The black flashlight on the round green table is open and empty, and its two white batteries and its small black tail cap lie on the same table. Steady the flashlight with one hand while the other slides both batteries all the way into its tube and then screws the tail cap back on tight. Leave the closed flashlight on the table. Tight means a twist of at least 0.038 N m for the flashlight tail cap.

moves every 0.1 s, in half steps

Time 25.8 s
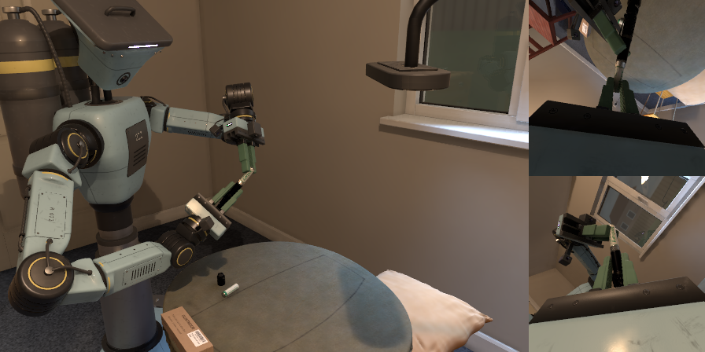C519 R481598507565453560572563471018e395611420 L488588506511580440560542567012e474581604

L488514503
L486518502
L487516501500500500523
L492510501
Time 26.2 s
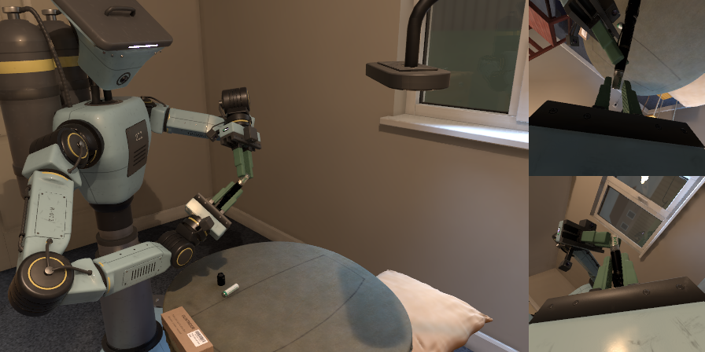C519 R481598507565453560572563471018e395611420 L485591506511579440560542567027e474583605

hold
hold
hold
hold
L500492504
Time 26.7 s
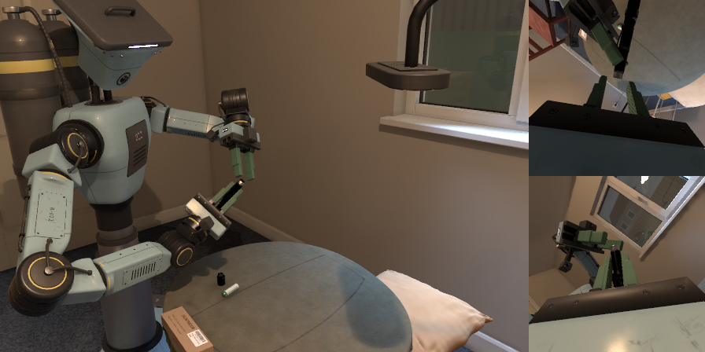C519 R481598507565453560572563471018e395611420 L485591506511580440560542567035e474583605

L498482512
R497498499 L498470522
R494494496500498500500 L496462528
R479484485499490498500 L496468523
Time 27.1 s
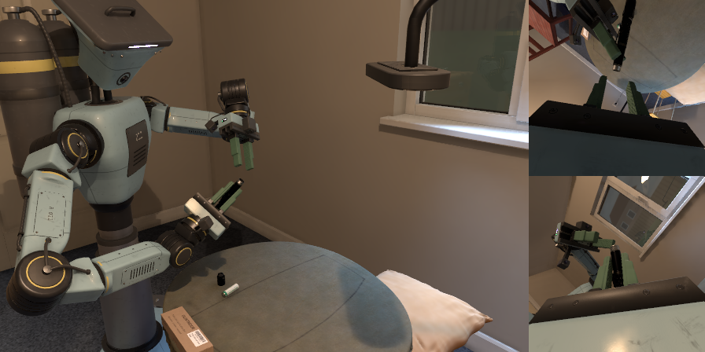C519 R480597507564453560572563472018e394610420 L484585511511579440560542567035e474580608

R458472472497480497500 L498482512501498502510
R440462460494472496500 L498498501503494507500
R430454451493466494500 L498512490503488514500
R428452450495464493500 L497526482506478526500
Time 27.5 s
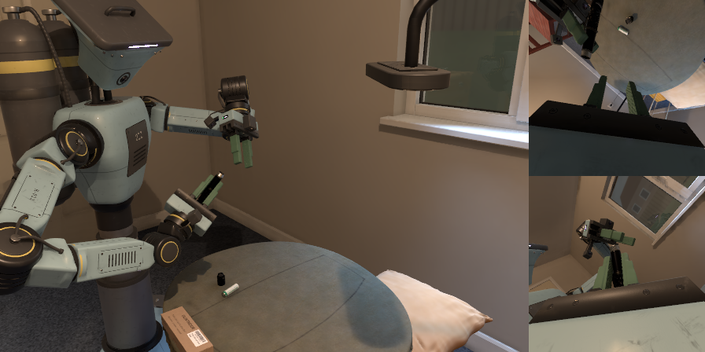C519 R467589497549454574579560485018e389592410 L484585510509581442552545572035e475579607

R431456453495466493500 L496536476507470534500
R446466464496474495500 L495540472509466537500
R464478476497482497500 L494542470510466539500
R483490490499490498500 L496542469509466542500
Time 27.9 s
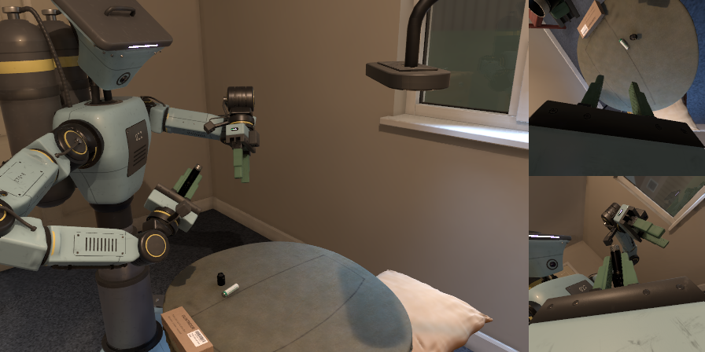C519 R457583491535456583582557497018e382577406 L483594504499586449519550584045e474581599

L496544469509464542500
R500498500 L494548470510464539500
L494552470510464539500e487530462
L496564469510464539500
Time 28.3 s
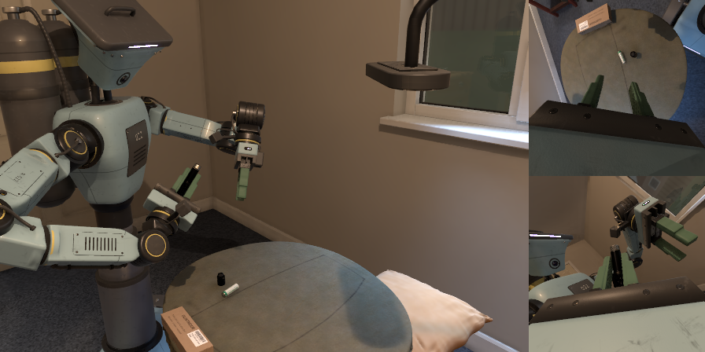C519 R456582490534455583582557497018e382576406 L482605498485587453481544588045e472586591

L495580467508464540500
L493588468508464540500
L494592470510464539500
L496592469510464539500
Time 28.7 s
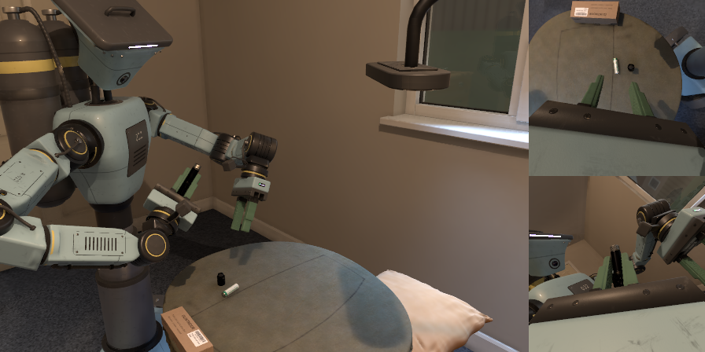C519 R457582490534455583582557497018e382576406 L480623491472584454447527581045e468595584

L495594467510464539500
L493588468509466537500
L495580472507468534500
L498560479505476524500
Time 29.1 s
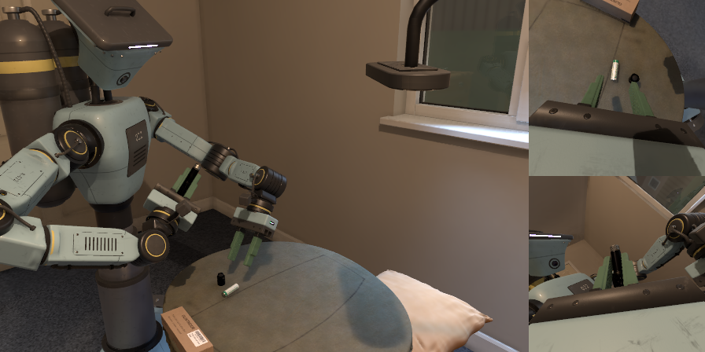C519 R457582490534455583582557497018e382576406 L479641485462578451425504566045e462601576

L499538487502486516500
L499518492501492508500
hold
L500500500
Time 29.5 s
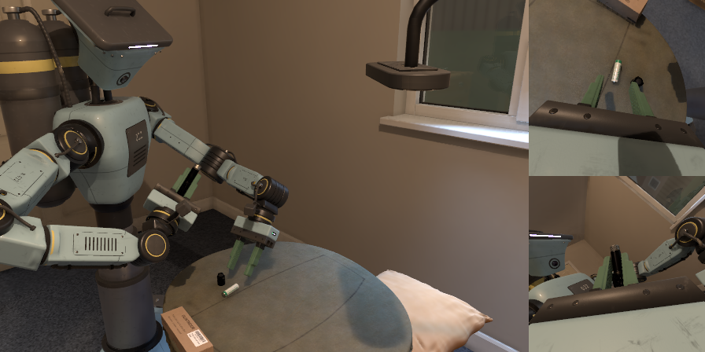C519 R457582490534455583582557497018e382576406 L479645483460577450422500562045e460602573

hold
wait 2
L498504494500502500481
R500500500 L493512488
L488520481
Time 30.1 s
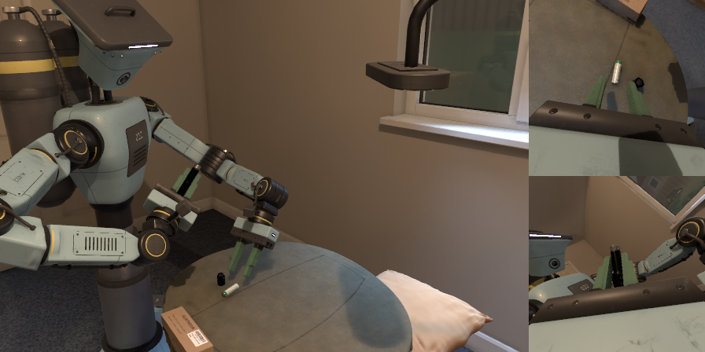C519 R457582490534455583582557497018e382576406 L479646482460577450422500563030e459602572

L485526478500502500500
L486526482
L491524489
L496520495
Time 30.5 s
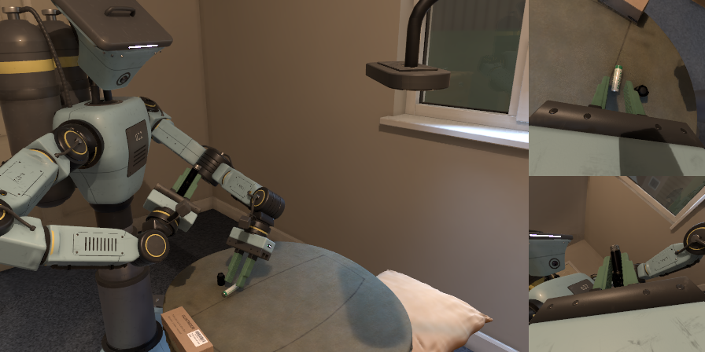C519 R457582490534455583582557497018e382576406 L476651478459577450423500563026e456602568

L498512496
L499506498
hold
hold
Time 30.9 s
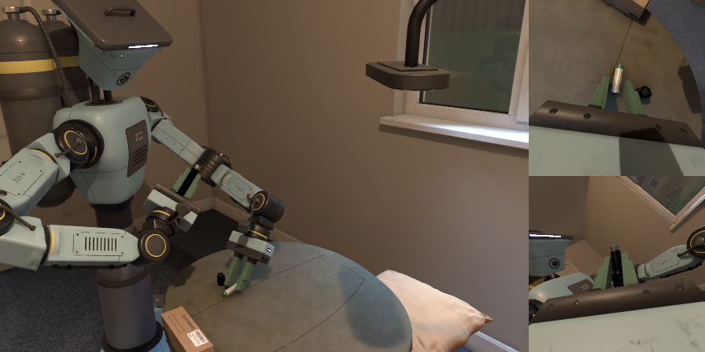C519 R457582490534455583582557497018e382576406 L476653478459577450423500563026e456603567

L500500500500500500473
hold
hold
hold
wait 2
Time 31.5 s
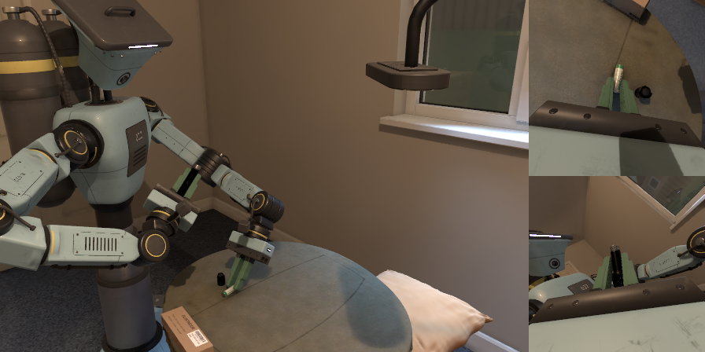C519 R457582490534455583582557497018e382576406 L476653478459577450423500563012e456603567

L500490500
L500476500
L502454499498502496500
L504436500495508493500
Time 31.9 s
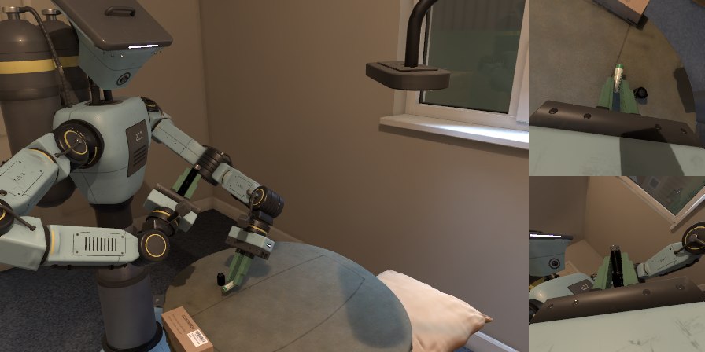C519 R457582490534455583582557497018e382576406 L476648478460577450423501564012e457602568

L511420500489518485500e516476508
L517414499486528477500e515468505
L518408501483534468500
L517408504481538464500
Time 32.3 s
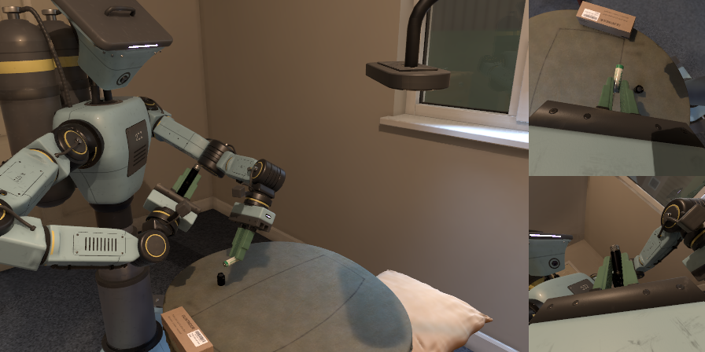C519 R457583490534455583582557497018e382576406 L479630478463578450438519576012e461595570

L516406508480540463500
L515408511482538462500
L510408513484538461500
R502502499500502500500 L507410517486538460500
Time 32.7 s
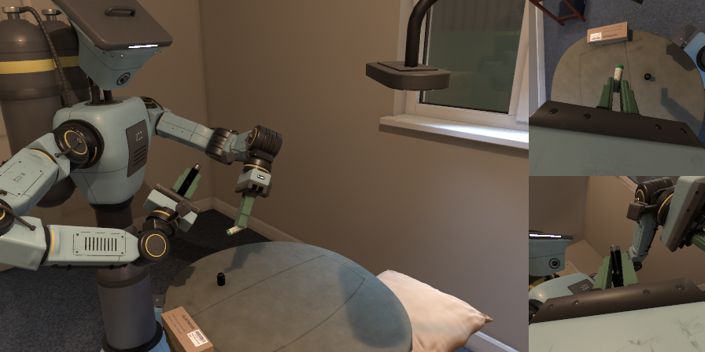C519 R457582490534455583582557497018e382576406 L482610480471581449470543585012e466586574

R514508497499506498500 L504410520488538460500
R530518494498512496500 L501412523487536458500
R555532491495522493500 L498414527489536457500e514466524
R568542487494528492500 L497414529491536456500
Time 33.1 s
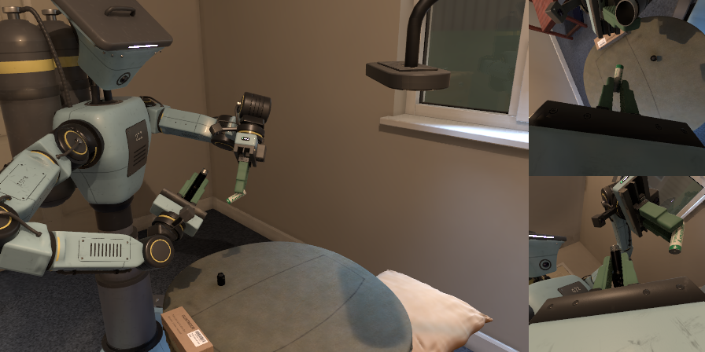C519 R463586489540455580583554489018e384580407 L482591485483584448510554584012e470578579

R560536488495524493500 L494414533493534455500
R540524492496518495500 L490418534495532457500
R518512497 L492436527496528463500
L495460513497522471500
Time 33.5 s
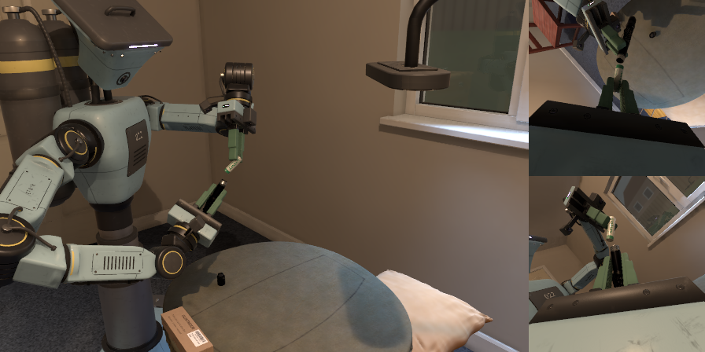C519 R472592488548456576583550476018e388587409 L480575492497584446545549574012e473568584

R502502499 L502492495498512484500
L507516480500504494500
L507522480
L505516487
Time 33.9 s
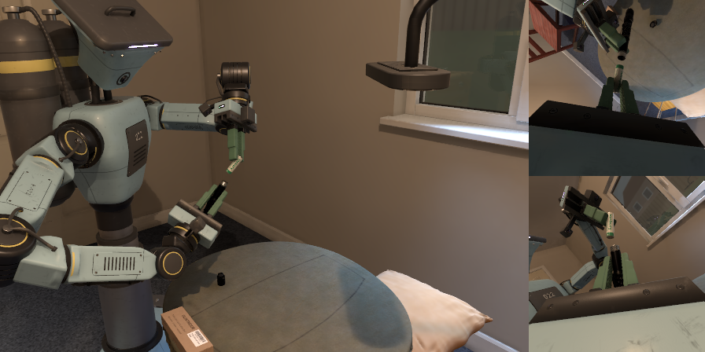C519 R472592487548456576583550476018e388587409 L481576489500584446553546571012e472568583

L504506494
L501502497
hold
hold
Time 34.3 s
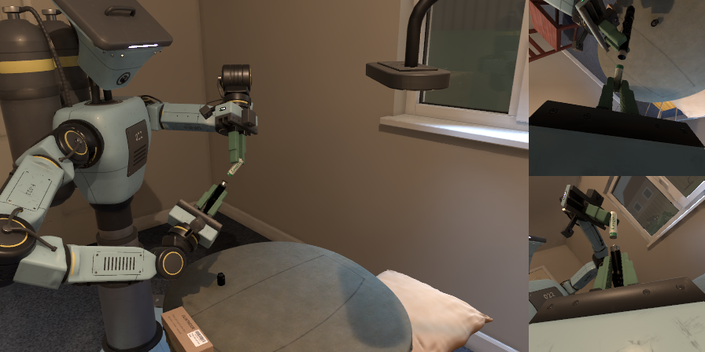C519 R472592487548456576583550476018e388587409 L482577489500584446553546571012e472568583

L496506502
L492510501
L489512500
L489512500
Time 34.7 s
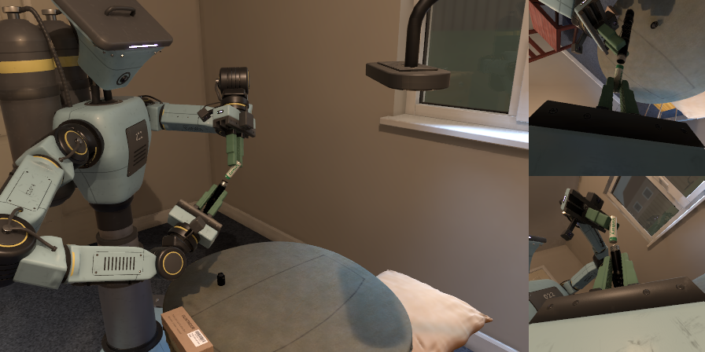C519 R472592487548456576583550476018e388587409 L480579489500584446553546571012e472570583

L492510501
L496508500
L497506499
L497504499
